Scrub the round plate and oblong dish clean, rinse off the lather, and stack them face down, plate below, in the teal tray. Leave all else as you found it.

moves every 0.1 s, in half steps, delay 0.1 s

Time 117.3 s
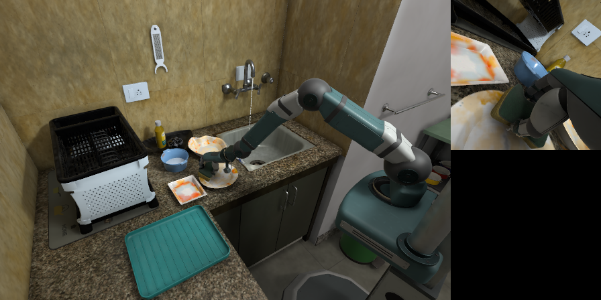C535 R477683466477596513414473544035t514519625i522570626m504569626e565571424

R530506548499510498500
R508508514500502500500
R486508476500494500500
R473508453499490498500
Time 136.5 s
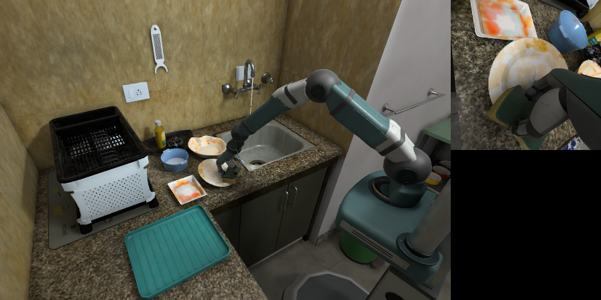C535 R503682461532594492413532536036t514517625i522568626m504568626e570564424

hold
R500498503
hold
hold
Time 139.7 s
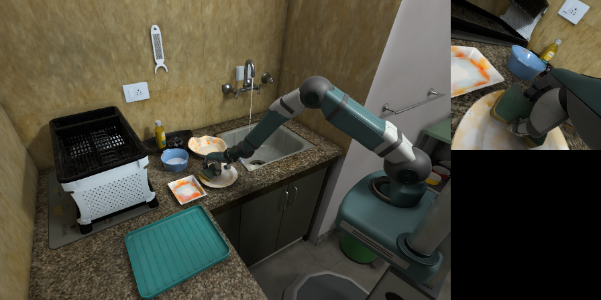C535 R480683464472596500424478561035t514520625i522570626m504569626e566570424

R502506557499508498500
R502506554500508500500
R503506513500502500500
R501504469502494499500
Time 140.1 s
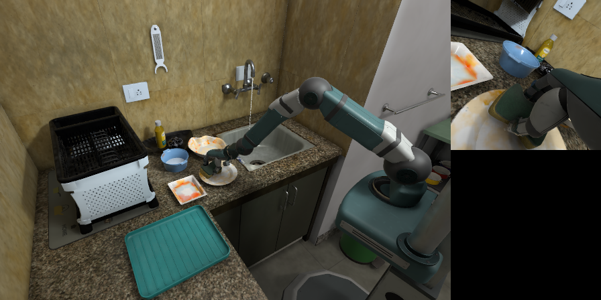C535 R480683472472596501426478564035t516520625i522570626m504569626e566572427

R499504444502490499500
R499504447500492500500
R500506487500498500500
R502506532499504498500
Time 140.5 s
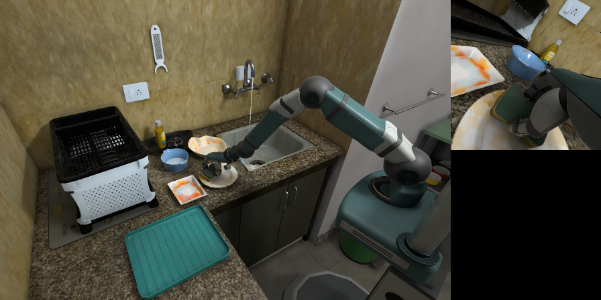C535 R480683464472596500424478560035t514520625i522570626m504569626e566570424

R502506557499508498500
R502506554500508500500
R503504513500502500500
R501504469500496500500
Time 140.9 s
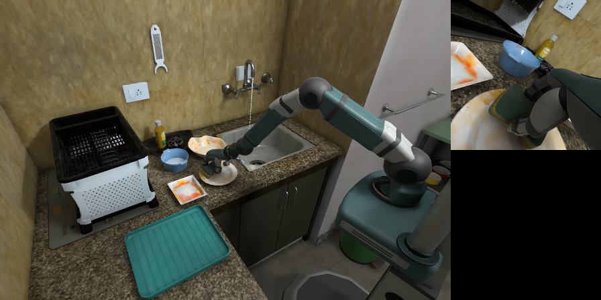C535 R480683472472596501426478564035t516520625i522570626m504569626e566572427

R499506444500492500500
R501506446500492500500
R502506486500498500500
R501504527499504498500
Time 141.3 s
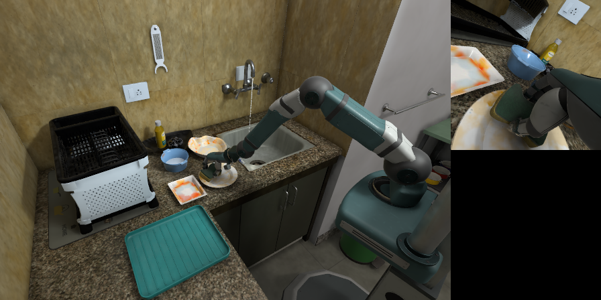C535 R480683464472596500424478561035t514520625i522570626m504569626e566570424

R500504533
hold
hold
hold
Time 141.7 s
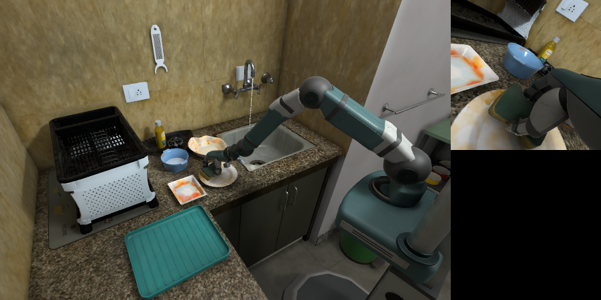C535 R480683468472596500425478562035t516520625i522570626m504569626e566571425

R503508526500504500500
R502510542500506500500
R500510513500502500500
R499508470502494499500
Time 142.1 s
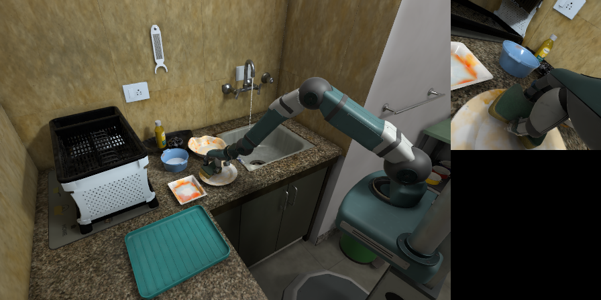C535 R480683472472596501426478564035t516520625i522570626m504569626e566572427

R501506443502490499500
R501506446500492500500
R500506487500498500500
R502508532499504498500
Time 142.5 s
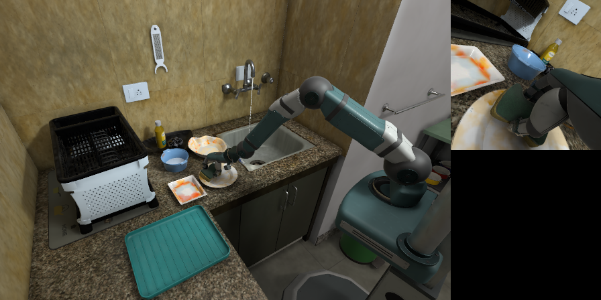C535 R480684464472596501424477560034t514520625i522570626m504569626e566570424

R502508557499508498500
R502506554500508500500
R503506513500502500500
R501506469500496500500
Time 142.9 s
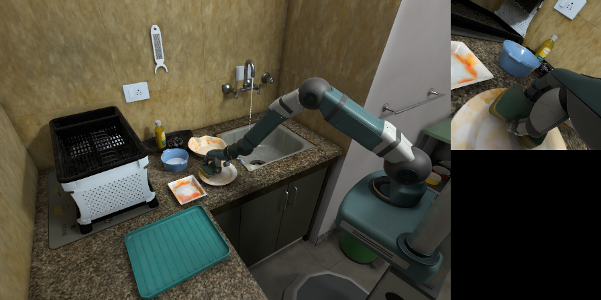C535 R480684472472596501426478564035t516520625i522570626m504569626e566572427

R499506444500492500500
R499506444500492500500
R500506484499498498500
R502506532499504498500
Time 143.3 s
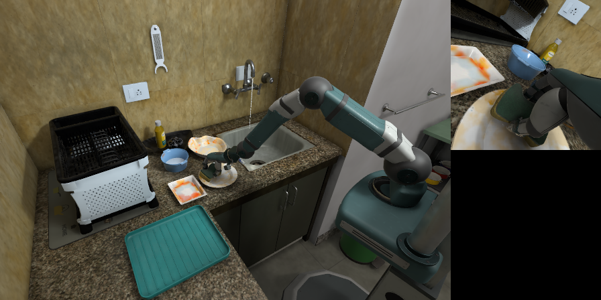C535 R480684464472596500424477561034t514520625i522570626m504569626e566570424

R502506557499508498500
R503506556500508500500
R501506514502502499500
R501506469502494499500
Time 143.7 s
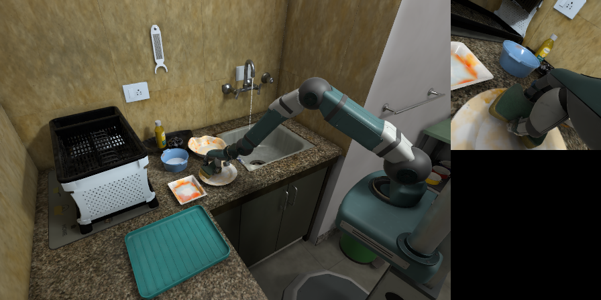C535 R480684472472596501426478564034t516520625i522570626m504569626e566572427

R501506443500492500500
R501506446500492500500
R499506486500498500500
R500506533499504498500
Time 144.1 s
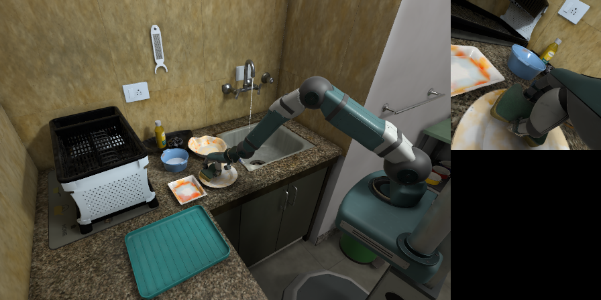C535 R480684464472596500424477561034t514520625i522570626m504569626e566570424

R502506557499508498500
R502506554500508500500
R503506513500502500500
R501506469500494500500
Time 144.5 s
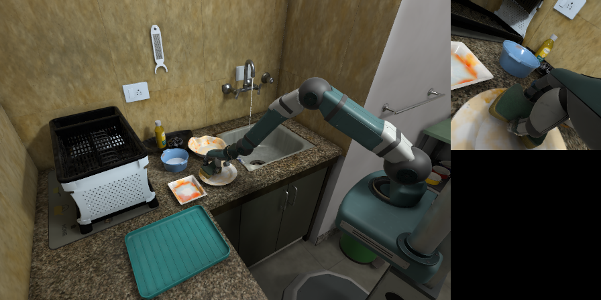C535 R480684472472596501426478564034t516520625i522570626m504569626e566572427

R501506443502490499500
R501506446500492500500
R500506487499498498500
R500506533499504498500
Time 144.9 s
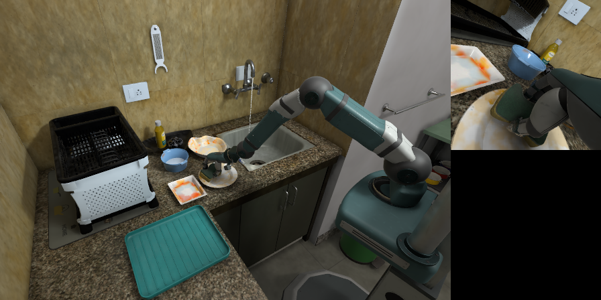C535 R480684464472596501424477560034t514520625i522570626m504569626e566570424

R502506557499508498500
R502506554500508500500
R503506513500502500500
R501506469500496500500
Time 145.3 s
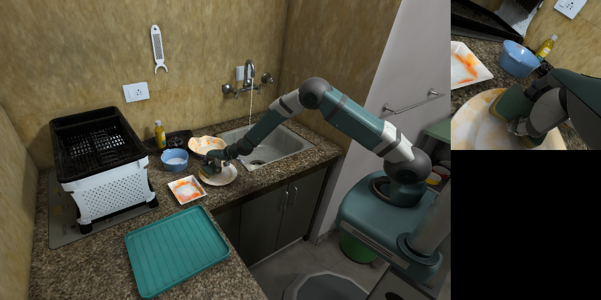C535 R480684472472596501426478564034t516520625i522570626m504569626e566572427

R499506444500492500500
R501506446502492499500
R502506486
R502506532499504498500
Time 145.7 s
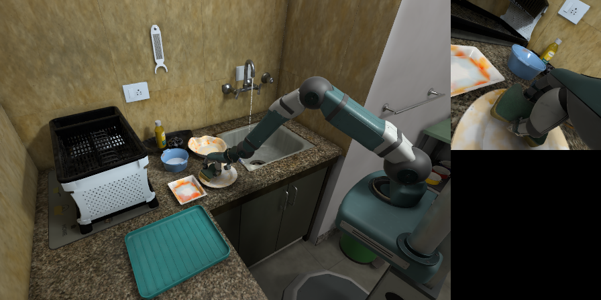C535 R480684464472596500424477560034t514520625i522570626m504569626e566570424

R502506557499510498500
R502506554500508500500
R501506514500502500500
R499506470500496500500
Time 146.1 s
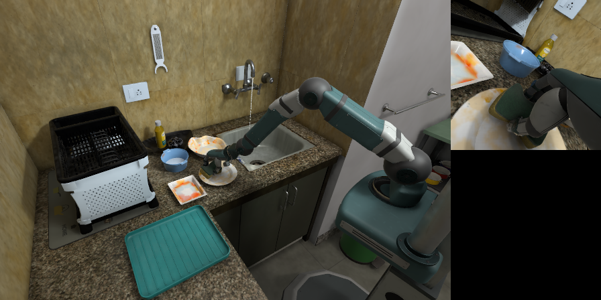C535 R480684472472596501426478564034t516520625i522570626m504569626e566572427

R499506444500492500500
R499506444500492500500
R500506484500498500500
R502506532499504498500
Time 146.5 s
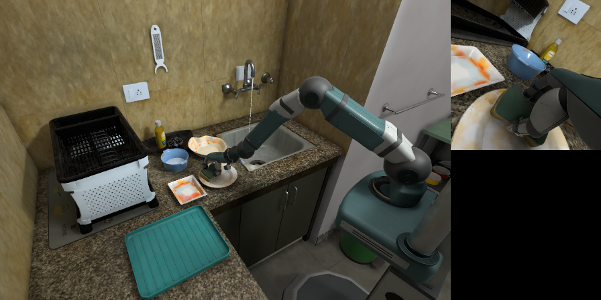C535 R480684464472596500424477561034t514520625i522570626m504569626e566570424

R502506557499508498500
R503506556500508500500
R503506513500502500500
R501506469502494499500
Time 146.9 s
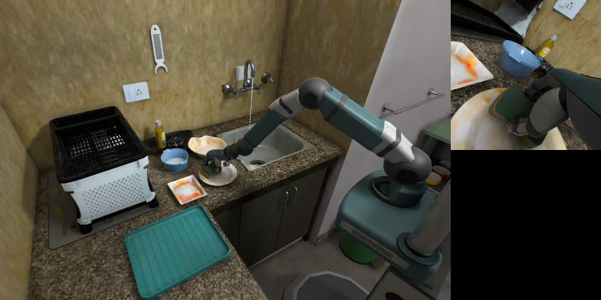C535 R480684472472596501426478564034t516520625i522570626m504569626e566572427

R499506444502490499500
R501506446500492500500
R500506487499498498500
R501500527499504498500
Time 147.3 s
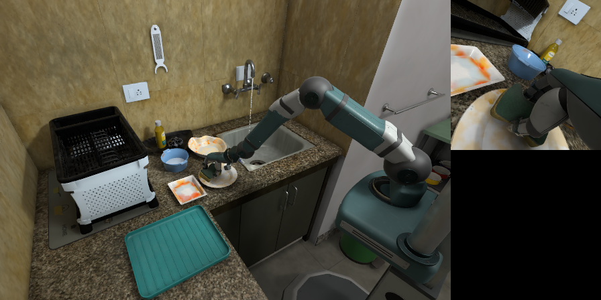C535 R480684464472596501424477560034t514520625i522570626m504569626e566570424

R502462532
R501428514500502500500
R501438502
R502476499
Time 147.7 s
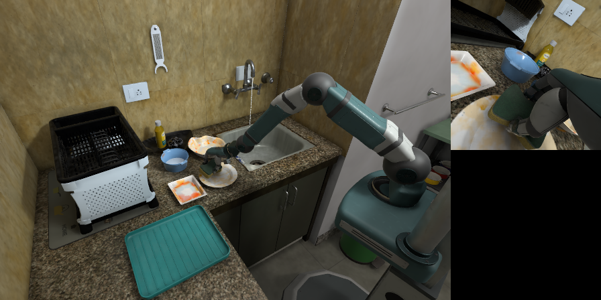C535 R480676468472596501425478562036t515519625i522570626m504569626e569566424

hold
hold
hold
R522500480484500477500
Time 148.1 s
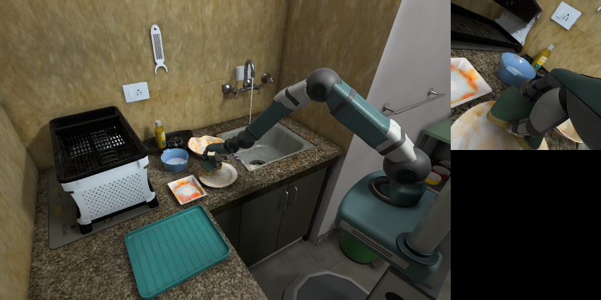C535 R480673468472596501425478562036t515519625i522570626m504569626e570564423

R543504458470502452500
R555502447464502442500
R553506448465502443500
R540524463475502459500
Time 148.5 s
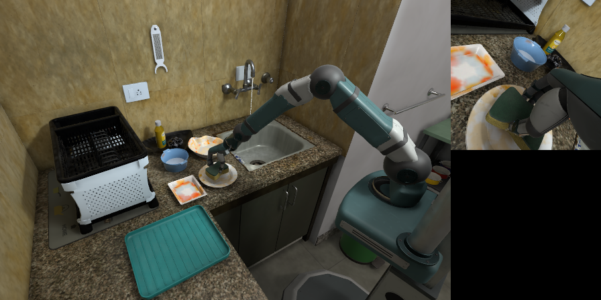C535 R488674460498599484423509564036t515519625i522570626m504569626e571561421

R524542479485500474500
R511552489493500488500
R506550498
R520532512500504500500
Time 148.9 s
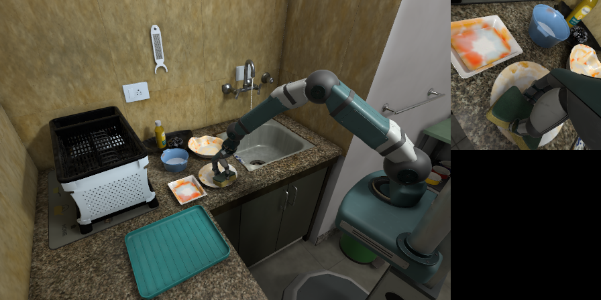C535 R495681454519594472429533562036t515519625i522570626m504569626e568565422

R535518521500506500500
R513514507499502498500
R480514485499496498500
R458512469500490500500
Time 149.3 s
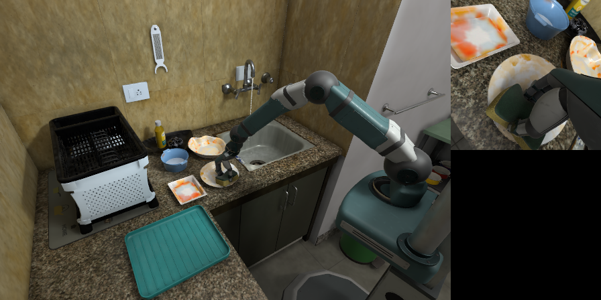C535 R498684456518594471430533563036t516517625i522568626m504568625e568566424

R457512468500490500500
R489512489500498500500
R528512516500506500500
R546512530500510500500
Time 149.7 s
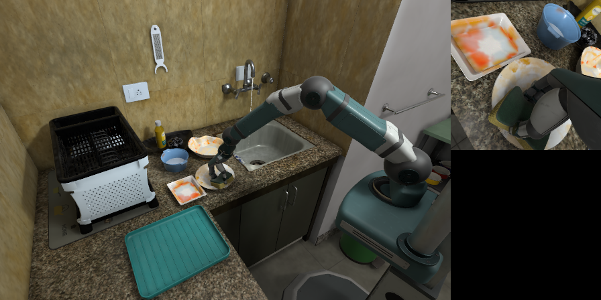C535 R492684452520594472427534560036t513516625i521567626m504567625e565569422

R546512530500508500500
R516512508500502500500
R480512485500494500500
R458512469500490500500
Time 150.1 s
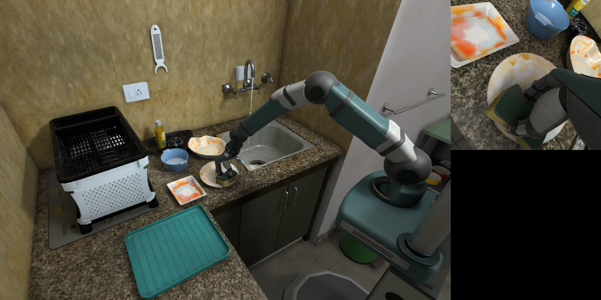C535 R498684456518594471430533563036t516516625i522567626m504567625e568566424

R457512468500492500500
R490512490500498500500
R525512516500506500500
R546512530500510500500
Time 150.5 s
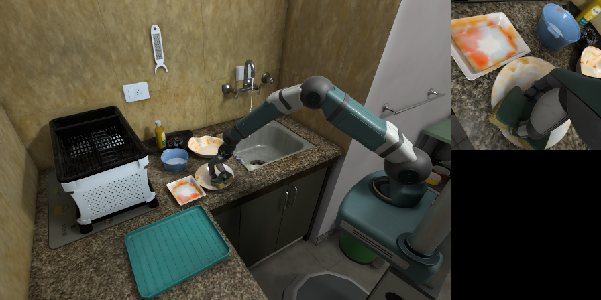C535 R492684452520594472427533560036t513516625i521567626m504567625e565569422

R549512530500508500500
R516512508500502500500
R479512483499494498500
R458512469499490498500
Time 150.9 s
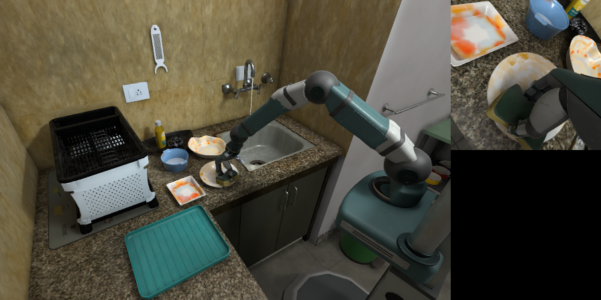C535 R498684456518594471430533563036t516516625i522567626m504567625e568566424

R457512468500492500500
R490512490500498500500
R523512513500504500500
R526512517
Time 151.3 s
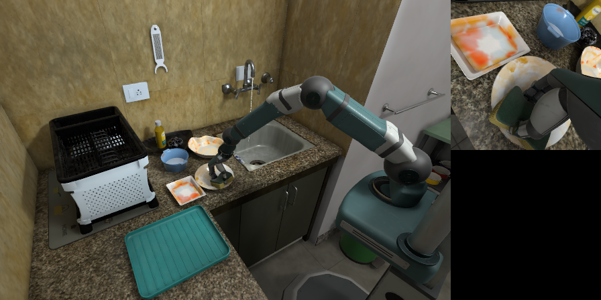C535 R492684452520594472427534560036t513516625i521567626m504567625e565569422

R516512508500502500500
R507512502
hold
R508512504500502500500
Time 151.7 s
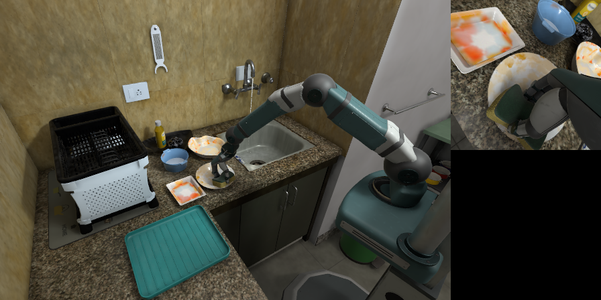C535 R494684454519594472428533561036t516516625i522567626m504567625e567567423

R525512516500504500500
R539512523500506500500
R515512509500502500500
R479512483499496498500
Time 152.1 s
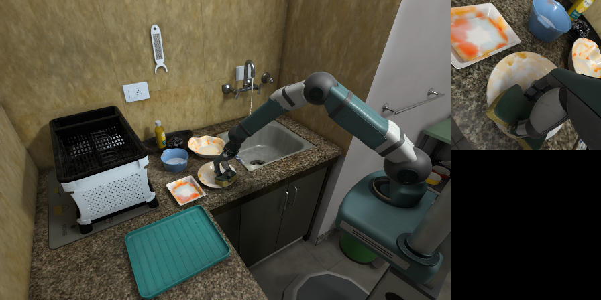C535 R498684456518594472430533563036t516516625i522567626m504567625e568566424

R457512468499492498500
R457512468500492500500
R490512490500498500500
R525512516500504500500
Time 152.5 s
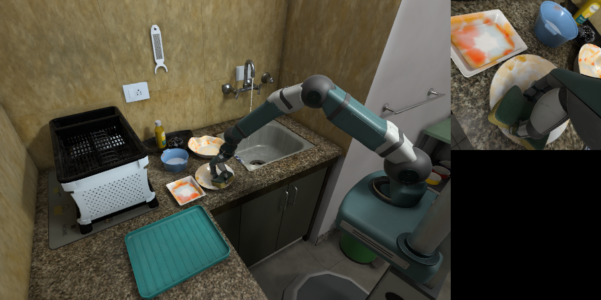C535 R492684452520594472428533560036t513516625i521567626m504567625e565569422

R546512530500508500500
R549512530500508500500
R516512508500502500500
R479512483500496500500
